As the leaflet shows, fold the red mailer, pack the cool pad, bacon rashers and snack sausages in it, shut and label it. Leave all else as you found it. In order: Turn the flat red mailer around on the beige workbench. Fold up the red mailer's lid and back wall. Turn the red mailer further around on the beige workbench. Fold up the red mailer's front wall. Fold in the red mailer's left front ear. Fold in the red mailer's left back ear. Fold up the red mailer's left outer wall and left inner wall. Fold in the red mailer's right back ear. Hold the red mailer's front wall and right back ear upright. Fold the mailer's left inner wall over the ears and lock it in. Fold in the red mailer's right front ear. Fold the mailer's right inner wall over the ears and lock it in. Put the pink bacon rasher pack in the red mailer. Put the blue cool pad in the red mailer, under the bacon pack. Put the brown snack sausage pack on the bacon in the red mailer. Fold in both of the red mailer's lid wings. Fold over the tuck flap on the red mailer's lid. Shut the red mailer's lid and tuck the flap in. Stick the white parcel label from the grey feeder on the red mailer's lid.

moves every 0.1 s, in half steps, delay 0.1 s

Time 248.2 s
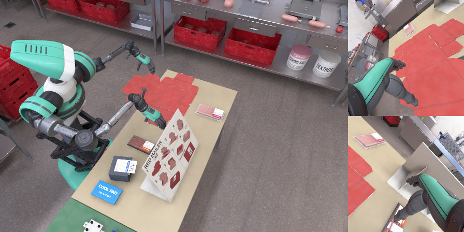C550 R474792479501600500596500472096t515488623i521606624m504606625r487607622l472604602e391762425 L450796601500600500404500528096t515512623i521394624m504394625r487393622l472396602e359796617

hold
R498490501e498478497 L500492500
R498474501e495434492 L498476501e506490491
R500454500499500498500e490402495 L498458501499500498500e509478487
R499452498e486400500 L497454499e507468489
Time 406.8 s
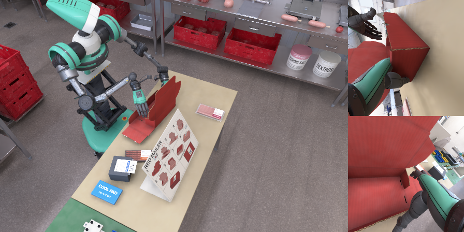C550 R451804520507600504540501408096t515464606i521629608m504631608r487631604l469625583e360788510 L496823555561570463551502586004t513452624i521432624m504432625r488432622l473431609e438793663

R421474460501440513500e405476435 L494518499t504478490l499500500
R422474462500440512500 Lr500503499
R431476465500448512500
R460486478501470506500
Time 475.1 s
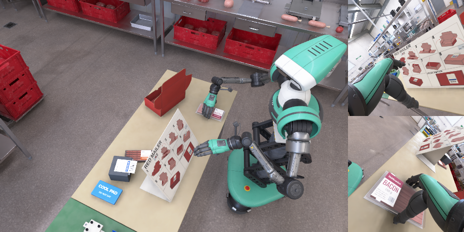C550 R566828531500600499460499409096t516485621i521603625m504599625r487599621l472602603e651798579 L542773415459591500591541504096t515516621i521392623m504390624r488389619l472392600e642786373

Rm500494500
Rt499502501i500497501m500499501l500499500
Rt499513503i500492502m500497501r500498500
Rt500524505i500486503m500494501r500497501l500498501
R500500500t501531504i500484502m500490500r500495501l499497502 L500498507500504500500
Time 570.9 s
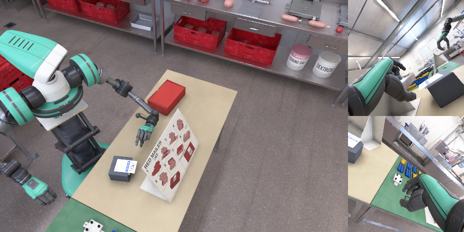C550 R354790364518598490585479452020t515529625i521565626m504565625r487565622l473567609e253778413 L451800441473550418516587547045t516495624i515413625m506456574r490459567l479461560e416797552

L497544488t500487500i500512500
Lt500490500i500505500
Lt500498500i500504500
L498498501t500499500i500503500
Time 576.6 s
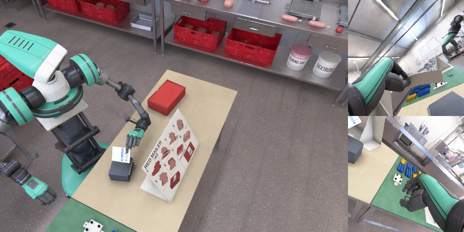C550 R354790364518598490585479452020t515529625i521565626m504565625r487565622l473567609e253778413 L440776421473550418516586548000t515460624i517449625m507455563r490457556l478458551e424792544

L500448500e523476502
L500470500
hold
hold
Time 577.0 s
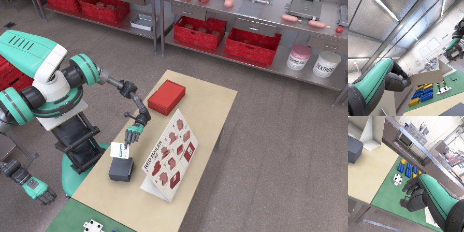C550 R354790364518598490585479452020t515529625i521565626m504565625r487565622l473567609e253778413 L439769421473551418516586548000t515460624i517449625m507455563r490457556l478458551e427789544

hold
B500500502
B500500507
B501500516
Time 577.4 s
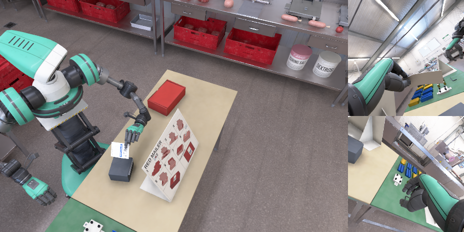C550 R356790364518598490585479452020t515529625i521565626m504565625r487565622l473567609e253778412 L440769422474550418516586548000t515460624i517449625m507455563r490457556l478458551e426789545

B501501525
B501501533
B501502541
B502502550
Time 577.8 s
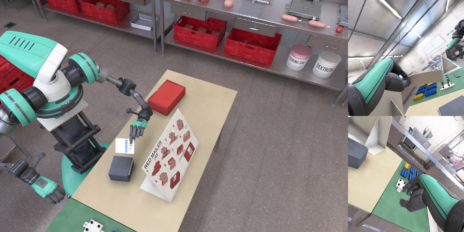C550 R369790368519598492589479460020t515529625i521565626m504565625r487565622l473567609e263778406 L448769432481550416511586549000t515460624i517449625m507455563r490457556l478458551e423789554

B502502557
B502502563
B502503569
B502503574
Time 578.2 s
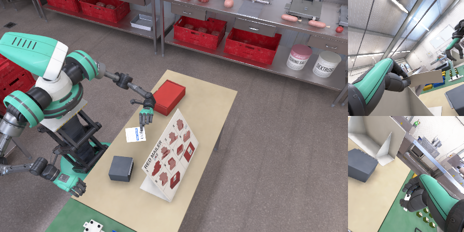C550 R394791377520598495595479476020t515529625i521565626m504565625r487565622l473567609e283778396 L460769455496550414503586550000t515460624i517449625m507455563r490457556l478458551e414789570

B502503579
B502503582
B503503585
B503503587
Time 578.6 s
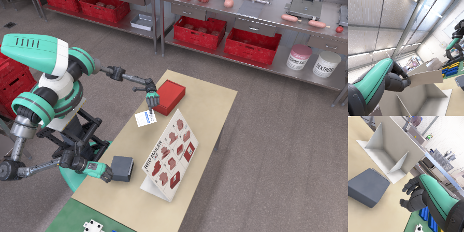C550 R423790397521598500598479499020t515529625i521565626m504565625r487565622l473567609e310778390 L470769488516550415491586549000t515460624i517449625m507455563r490457556l478458551e398789589

B503503588
B502503588
L498498501t502488496i502511496 B502503587
B502503585
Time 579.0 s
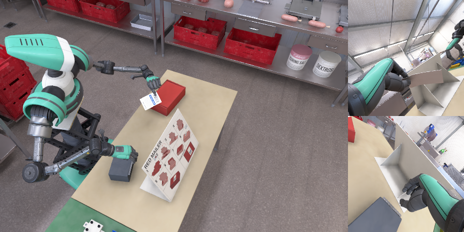C550 R449791425520598505595479524020t515529625i521565626m504565625r487565622l473567609e342778390 L471769524537550422479586546000t515460624i517449625m507455563r490457556l478458551e377789605

B503503582
B503503578
B502503574
B502503568
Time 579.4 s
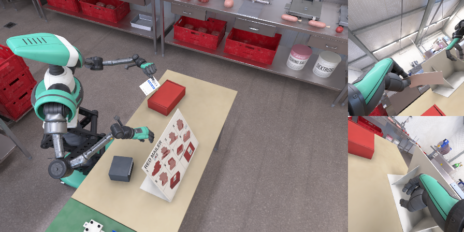C550 R465791455518598510587479544020t515529625i521565626m504565625r487565622l473567609e369778396 L465769557554550432469586540000t515460624i517449625m507455563r490457556l478458551e355789614

B502502562
B502502556
B501502549
B501502541
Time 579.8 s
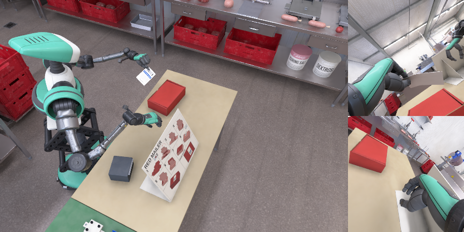C550 R473790478517598512579479558020t515529625i521565626m504565625r487565622l473567609e387778405 L456769579564550442463586534000t515460624i517449625m507455563r490457556l478458551e338789617

B501501532
B501500524
B500500515
hold
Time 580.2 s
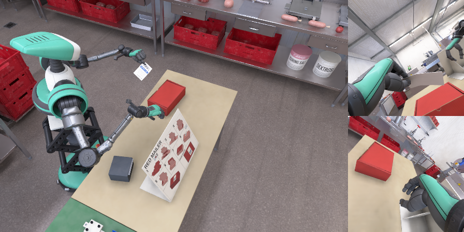C550 R475790489516598514574479564020t515529625i521565626m504565625r487565622l473567609e395778410 L450769588568550447461586531000t515460624i517449625m507455563r490457556l478458551e330789618

hold
hold
hold
hold
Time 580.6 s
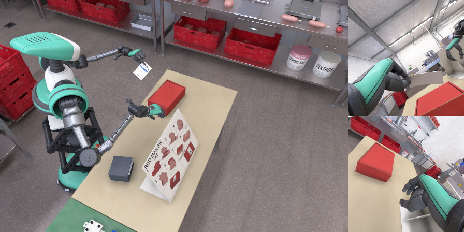C550 R475790489516598514574479564020t515529625i521565626m504565625r487565622l473567609e395778410 L450769589568550447460586531000t515460624i517449625m507455563r490457556l478458551e330789618

R510496531496496505500 L514506482501478502500
R517494558493494507500 L526512467501456502500t503488496
R520492554492494505500 L525512468500456500500
R513496539493496504500 L516496469499472494500e495458536
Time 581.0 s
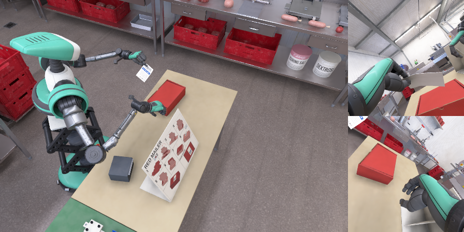C550 R477790498512599510573485567020t515529625i521565626m504565625r487565622l473567609e405774413 L455771584577551463454586522000t515460624i517449625m507455563r490457556l478458551e326787621

R509496530496496505500 L512488466500482493500e509420556
R508496528498496504500 L512500481502480499500e516400559
R508496528498496504500 L512510497501474502500
R514498541496496505500 L518516487499466503500
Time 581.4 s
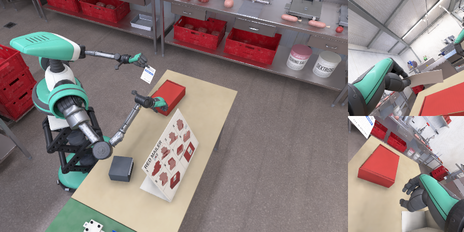C550 R479789503508599507571489569020t515529625i521565626m504565625r487565622l473567609e411775420 L458771580583549475453587515000t515460624i517449625m507455563r490457556l478458551e329771630

R520494558493494507500 L528514469500456500500
R524492572489492509500 L536516456501446502500
R527492577489490509500 L539520452502442503500
R526492578490490511500 L537516451501442502500
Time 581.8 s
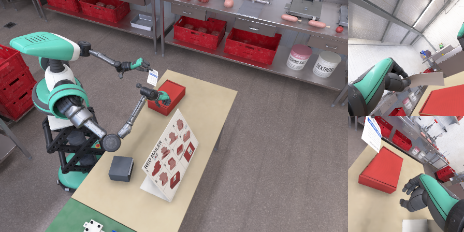C550 R483788517502600501568498574020t515529625i521565626m504565625r487565622l473567609e422776436 L464774574587550504450587498000t515460624i517449625m507455563r490457556l478458551e344770626

R524492577491490508500 L537514451501442502500
R517492558494494506500 L539512449500442500500
R507496526497498502500 L539512449500442500500
L541510448500442500500e595518365
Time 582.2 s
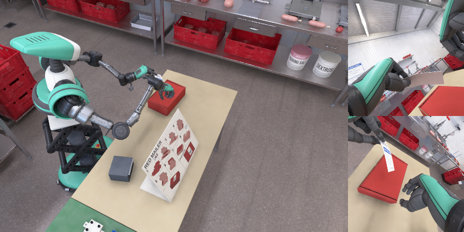C550 R487787529496600496564506577020t515529625i521565626m504565625r487565622l473567609e429774450 L472778566578550538455586478000t515460624i517449625m507455563r490457556l478458551e365779606

L541510448500442500500e588502355
L539516452502446499500e575488356
L532530461500454500500e559476364
L522538475499468498500e534478396
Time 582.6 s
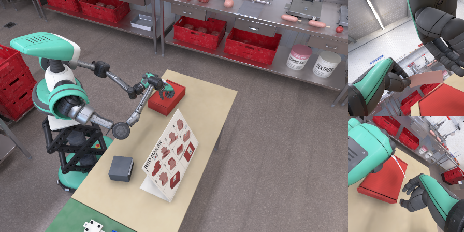C550 R487787528497600496564505577020t515529625i521565626m504565625r487565622l473567609e429774450 L480782558558550564465586464000t515460624i517449625m507455563r490457556l478458551e380777578

L509544487499484498500e511494439
R498500501 L500538496
L498520501
hold
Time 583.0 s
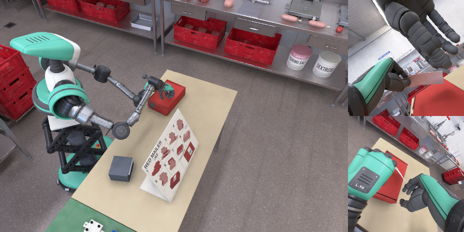C550 R487787528497600496564505577020t515529625i521565626m504565625r487565622l473567609e429774450 L481789557554550568469587461000t515460624i517449625m507455563r490457556l478458551e381777569

L500500500
hold
L500512500
L497530502
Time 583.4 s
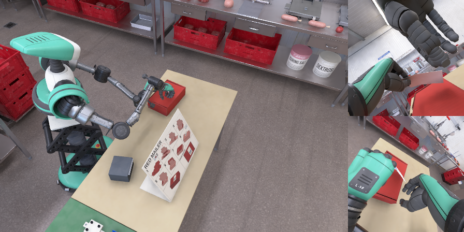C550 R487787528497600496564505577020t515529625i521565626m504565625r487565622l473567609e429774450 L481790557554550568469586461000t515460624i517449625m507455563r490457556l478458551e381777569

L494540501500502500500
L491536496
L490532495
L486532492
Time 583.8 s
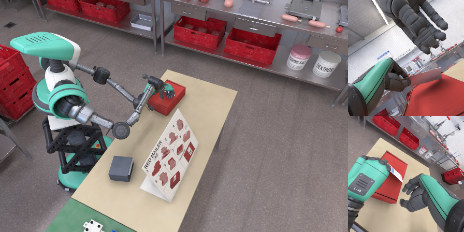C550 R487787528497600496564505577020t515529625i521565626m504565625r487565622l473567609e429774450 L479797557554550567468586461000t515460624i517449625m507455563r490457556l478458551e379780568

L486530492
L487530494
L490524495
L492518498e500502496
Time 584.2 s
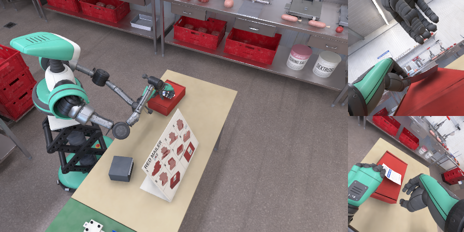C550 R487787528497600496564505577020t515529625i521565626m504565625r487565622l473567609e429774450 L477803555554550567468586461000t515460624i517449625m507455563r490457556l478458551e377783567

L496510498e502498499
hold
Lt504487495i502510496
L498498501
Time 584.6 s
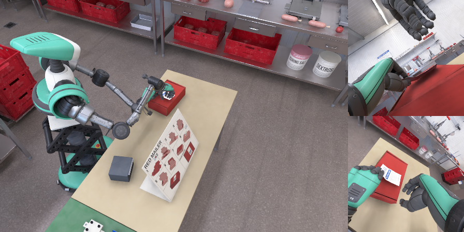C550 R487787528497600496564505577020t515529625i521565626m504565625r487565622l473567609e429774450 L476805555555550567468586461000t515460624i517449625m507455563r490457556l478458551e378783566

hold
hold
R501512516502498499500 L500500500500498500500
R503530543505498497500 L503500501500496500500
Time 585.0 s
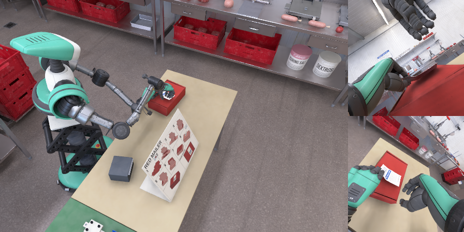C550 R487788529497600496564505577020t515529625i521565626m504565625r487565622l473567609e429774450 L476805555554550567468586461000t516459624i518449626m507455563r490457556l478458551e378783566

R507548564505494497500 L504500502500496500500
R511552571503486498500 L504500502500496500500
R511552571501482497500 L501500502500496500500
R510548565501484497500
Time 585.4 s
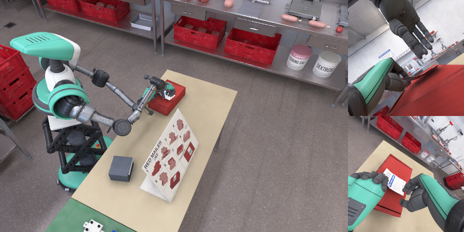C550 R489798543498600498557503582020t515529625i521565626m504565625r487565622l473567609e429777460 L477805556552550569469586460000t516459624i518449626m507455563r490457556l478458551e378782564

R506544551502490499500
R500540533
R496534517
R497530507
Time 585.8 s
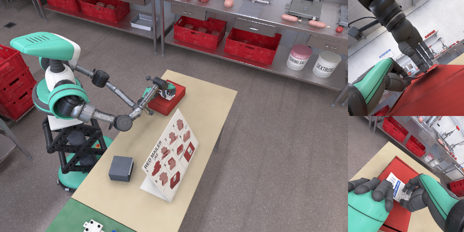C550 R489806551499600498553502584020t515529625i521565626m504565625r487565622l473567609e428778466 L477805556552550569470586460000t516459624i518449626m507455563r490457556l478458551e378782564

R498520501
hold
L500498500
hold
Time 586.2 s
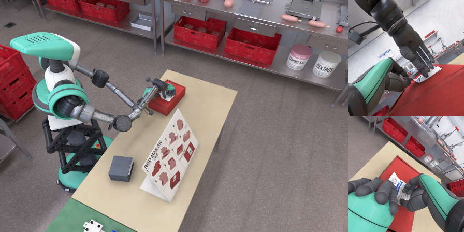C550 R489808551499600500554501584019t515529625i521563625m504565625r487565622l473567609e428779466 L477805556552550569469586460000t516459624i518449626m507455563r490457556l478458551e378782563

Lt503489496
R499512498i500503501 Lt501495498i500505498
R499514498 Lt501500500i500499500
R499518498m500500501 Lt500501500
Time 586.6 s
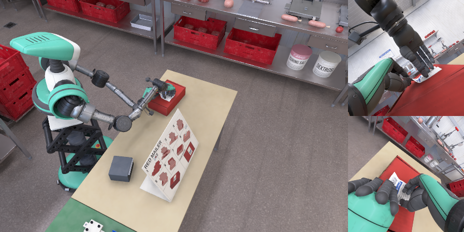C550 R489808551499600500554500584019t515529625i521563625m504564625r487565622l473567609e428779466 L477805556552550569470586460000t516461624i518449625m507455563r490457556l478458551e378782563

R501518497i499504501 L500496500i500498500
R500520496 L500494500t499500499i500497500
Lt498500499i500496500
L501496502t497506499i498490500m500501505r500502503l500501501
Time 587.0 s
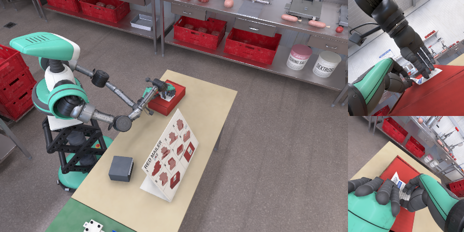C550 R489808551500600500553500585020t515529625i520564625m504564625r487565622l473567609e428779466 L477804556552550569470586460000t518466625i518446625m507455563r490457556l478458551e378782564

Ri500503501 L501496502t497511498i498487500m500501506r500502506l501502505
L500496500t497511498i498489500m499500506r500502506l500502504
Rt499501500i501503501m501500501 L501498497t497508498m499500504r500500503l501502506
Rt499502499i501504501 Lt497506499i499498500m500499503r500500502
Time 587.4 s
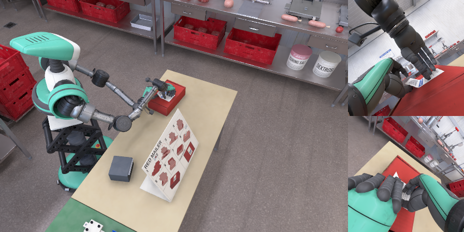C550 R489808552500600500553500585020t515528625i520564625m504564625r487565622l473567609e428779466 L477804556552550569470587460017t516476623i516433625m506456570r490460562l478460556e378782564

Lt497504500m500500502r500500502l501501504
Lm500500502r500500502
R498522497 L501500502t501496501m500500502r500500502
R499526498t500499501m500500501 L500500507t502494501m500500502r500500502
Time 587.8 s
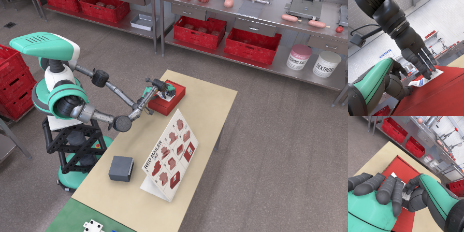C550 R489808551500600500554500584018t515530624i521564625m505564625r487565622l473567609e428780466 L476804555552550569470586460020t513479623i515433625m506456572r490460564l479461559e378782564

R498528497 L495500510m500500502
R498528497m499501501 L491500513
R498530497 L488500515
Rt501498501 L485500517
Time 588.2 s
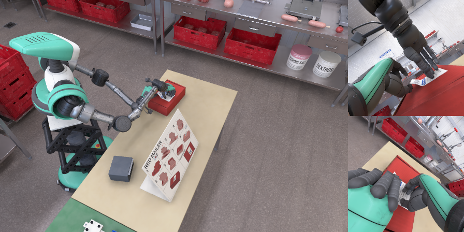C550 R489808551500600500554500584018t514531624i521564625m504564625r487565622l473567609e427780466 L474803558552550569470586460015t515474624i515433625m506456574r490460566l479461560e377783568

L479502516
Rt502497501i501504501m500501501 L475502516
L470502516
R500530496497500502500 L467502516e487508539
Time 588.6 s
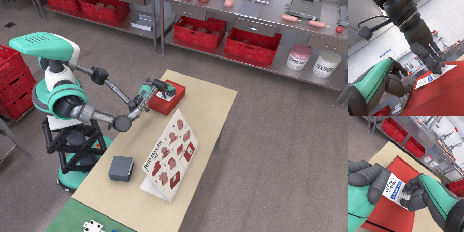C550 R489808551500600500553500584018t514531624i521564625m504564625r487565622l473567609e428779466 L468803561552550569470586460015t515474624i515433625m506456574r490460566l479461560e374786575

Rt502496500 L474502511
hold
Rm500502501
Rt503496501 L504502502
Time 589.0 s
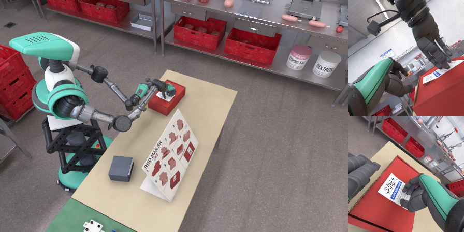C550 R489808552501600500553499585019t514530624i521564625m504563625r487565622l473567609e428780466 L465803562552550569470586460015t515474624i515433625m506456574r490460566l479461560e373786579

Ri500505501
R500524496 L497508507499508503500
R501516494 L490518511494520506500e466520543
R503508493m499503502 L482524516491528508500e449526562
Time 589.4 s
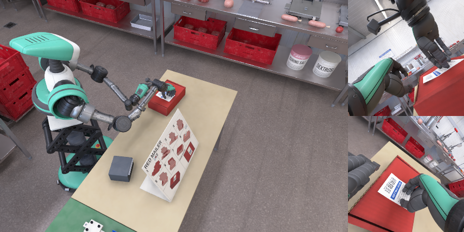C550 R489808551500600500553500585020t516529624i521565625m504564625r487565622l473567609e428780466 L464805563555552565466585461015t515474624i515433625m506456574r490460566l479461560e370788583

R506500494497504502500t501497501 L480524517491530508500
R511494491 L481528514491534508500
R518488487t498502500i500501500m500502501 L486536511492536510500
R518490487i500497499 L493536507492534510500
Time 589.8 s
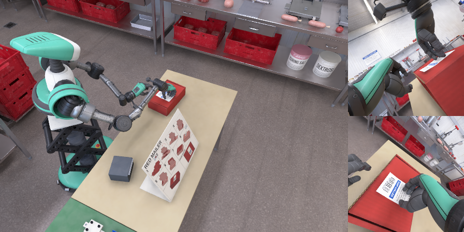C550 R491807550499600499555502584026t517526625i521568626m503566627r487565622l473567609e428778466 L460811565565560547451580465015t515474624i515433625m506456574r490460566l479461560e360790597

R515496490t498503499i500496499m501499499 L499528503494526509500
R512502493m500498499 L504522500494522509500
R512504493m500498499 L506518499494520509500
R507508493 L511518498496524509500e492482529
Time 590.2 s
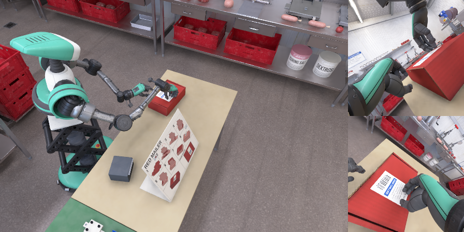C550 R494807548499600498555502584020t515529624i521565625m504565626r487565622l473567609e429777466 L461816565568566533441575471015t515474624i515433625m506456574r490460566l479461560e356789604

R505516497 L517516497496528509500e494476532
R502516499 L514510496497524507500
L506504499
L502502499498504501500
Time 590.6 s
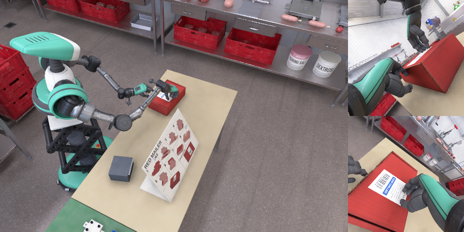C550 R495808548500600499555501584019t515529624i521564625m504563625r487565622l473567609e429778466 L463819563569569522434572480015t515474624i515433625m506456574r490460566l479461560e355786608

Rm500502501
Rt500500501
R499512498
Ri499501501
R499514498m500503501
Rt501499500
R494514501
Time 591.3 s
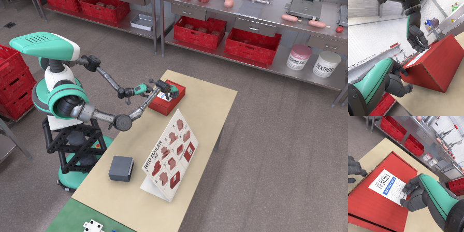C550 R495808548500600499555501584019t514530625i521564625m504564625r487565622l473567609e429778466 L463819563569570521434572480015t515474624i515433625m506456574r490460566l479461560e355785609

R485514507t501498500
R475516513
R468514520t501499500i501502501
R463514523
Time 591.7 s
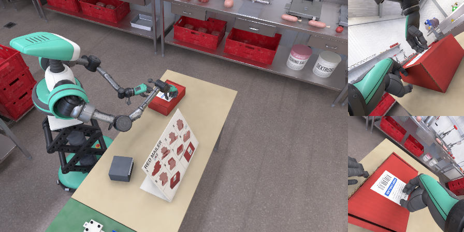C550 R492808549500600499555500584020t514529624i520563625m504565625r487565622l473567609e428779466 L463819563569570521434572480015t515474624i515433625m506456574r490460566l479461560e355786609

R463514523
R463514521i501502500
R463514521i501503500m501500501
R462514522t499501500
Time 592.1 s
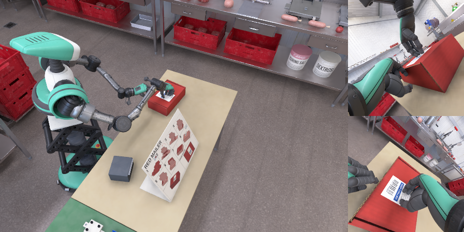C550 R485808554500600499555500584020t516529624i521563625m504565625r487565622l473567609e426781466 L463819563569570521434572480015t515474624i515433625m506456574r490460566l479461560e355786609

R463512523
R464512522
R468512520m500502501
R475512516
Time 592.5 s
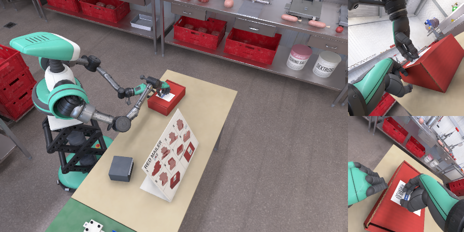C550 R479809558500600499555501584019t514530624i521565625m505563625r487565622l473567609e425783467 L463819563569570521434572479015t515474624i515433625m506456574r490460566l479461560e355786609

R479512511t501499500m499503501
R484514508
hold
Rt501499500
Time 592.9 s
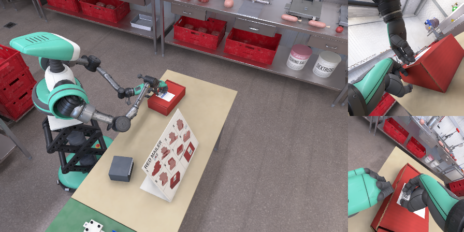C550 R476809560500600499555500584020t514529624i521565625m504564625r487565622l473567609e425783468 L463819563569570521434572480015t515474624i515433625m506456574r490460566l479461560e355785609

Rt502499500
hold
Ri500501501
R496512500t501498501i500502501m500504502r500501500l500502500 Lt500501500i500498500
R496500500t500492500i500509500m501511501r500507500l500507500 L482490516t500507500i500493500
R497482499t499488500i501516500m501517501r500511500l500513500 L456476539t500512500i500488500
R497450495t499484500i501523499m501521500r501512500l500513500 L447456559t500517500i499484500
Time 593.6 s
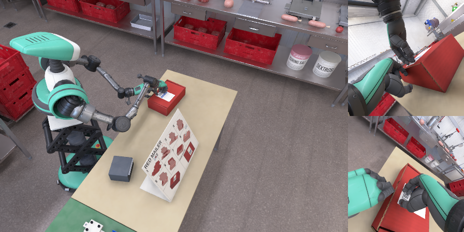C550 R475808560499600499555501584030t516524625i521569626m504569626r487569622l473571609e425783468 L461817565569570521433572479020t515478624i515428625m506456574r490460566l479461560e351784613

R495416484t499483500i500517500m500519499r500514500l500517499 L460438568t500518500i499483500
R492408460t500482500i499514500m500515499r500517500l500516498 L483424567t500518500i500482500e464450556
R488416436t500482500i499512500m499514500r500518500l500516496 L500420564t500518500i500483499e477446545
R485430420t500482499i500514499m499514500r500518500l500513494 L507440545t501516499i501485498
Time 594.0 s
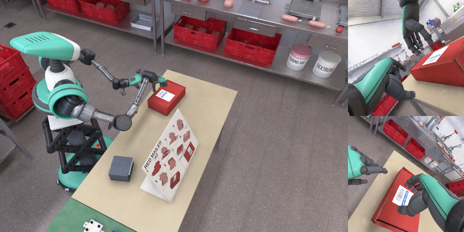C550 R474793555500600499555501584074t515504625i521592626m505593625r487588622l472593608e428779464 L454805579569569521434572479053t515500624i515406626m506456574r490460566l479461560e343775624

R481440413t500483496i500516496m500516498r500520497l500513493 L505468523
R475450407t500483493i500517493m500517494r500520494l499515490 Lt500504499
R473454404t500484491i500516490m500516491r500518491l499517488
R478468427t499484490i500515490m500514490r500515490l498516486
